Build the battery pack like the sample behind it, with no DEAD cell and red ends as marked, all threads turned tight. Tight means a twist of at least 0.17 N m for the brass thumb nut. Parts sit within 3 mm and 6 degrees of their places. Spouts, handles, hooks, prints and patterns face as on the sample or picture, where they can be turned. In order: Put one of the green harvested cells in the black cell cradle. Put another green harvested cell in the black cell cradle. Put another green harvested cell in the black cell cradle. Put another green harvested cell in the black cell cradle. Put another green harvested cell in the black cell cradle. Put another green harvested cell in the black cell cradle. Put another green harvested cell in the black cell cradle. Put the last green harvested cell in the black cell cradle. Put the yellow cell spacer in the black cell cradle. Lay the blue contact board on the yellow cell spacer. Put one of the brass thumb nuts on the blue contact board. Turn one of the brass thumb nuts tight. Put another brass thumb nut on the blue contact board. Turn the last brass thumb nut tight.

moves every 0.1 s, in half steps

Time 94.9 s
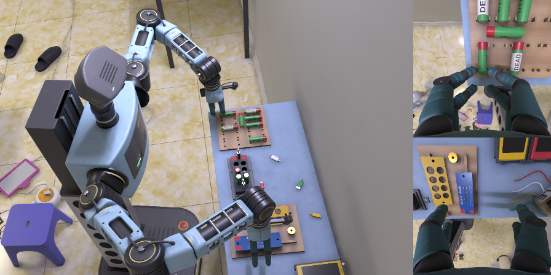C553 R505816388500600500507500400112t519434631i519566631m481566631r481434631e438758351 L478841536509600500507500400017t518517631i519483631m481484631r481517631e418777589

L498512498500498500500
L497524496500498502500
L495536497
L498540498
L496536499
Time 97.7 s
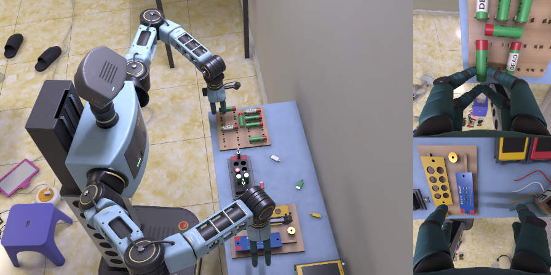C553 R505816388500600500507500400112t519434631i519566631m481566631r481434631e438758351 L478840534501600497512497401012t519513630i519485630m481495630r481505630e423777588

L520368429466470557500
Re502502502 L524372406461468564500e613484463
L529384389459466566500
L532402374459466566500
L532420364459466566500
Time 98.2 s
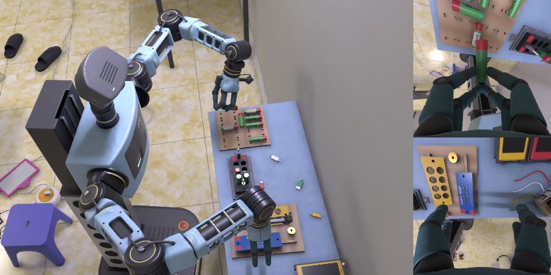C553 R506816388500600500507500400112t519434631i519566631m481566631r481434631e438758351 L482815516464588468538483409012t519513630i519485630m481495630r481505630e443775582

L535442357459466566500
L534464353460464568500
L536490353460464568500
L535516355460462568500e569546434
L533548368459462566500e552562442
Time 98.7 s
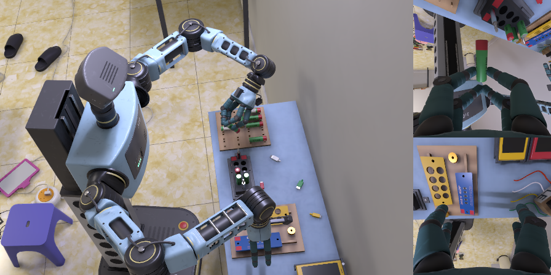C553 R505816388500600500507500400112t519434631i519566631m481566631r481434631e438758350 L488808488442554439565484425012t519513630i519485630m481495630r481505630e460779569

L528576387459462566500
L523594413464466559500
L517600438469470550500
L510586464478476537500
L505566481486482525500
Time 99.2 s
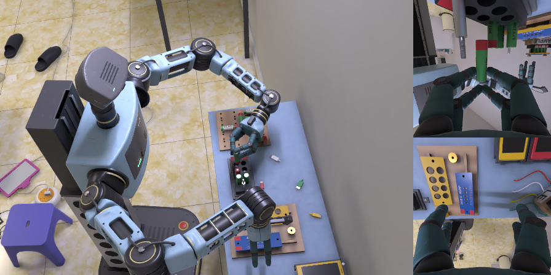C553 R506816388500600500507500400112t519434631i519566631m481566631r481434631e438758350 L493823470443515419582497442012t519513630i519485630m481495630r481505630e465794560

L501540492492490514500
hold
L498508498498498502500
hold
hold
